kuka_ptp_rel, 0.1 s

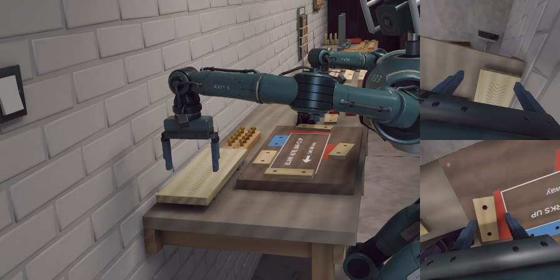R joints 92 82 -78 131 -79 98 -123, 317 -307 84, 0 5 -100, 10 99 5, 64. L joints 115 49 -113 64 107 -93 -78, 546 406 127, 0 -1 -100, 100 0 0, 110. Torso joints 254. Base. Camera 114 1540 523, 31 -91 -27, -95 -30 -6

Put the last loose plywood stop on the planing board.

R: PTP_REL {A1 -0.71, A2 3.57, A3 0.25, A4 -2.20, A5 -0.72, A6 -0.23, A7 2.29}
L: PTP_REL {A1 0.03, A2 0.03, A3 0.00, A4 0.05, A5 -0.01, A6 -0.01, A7 0.02}
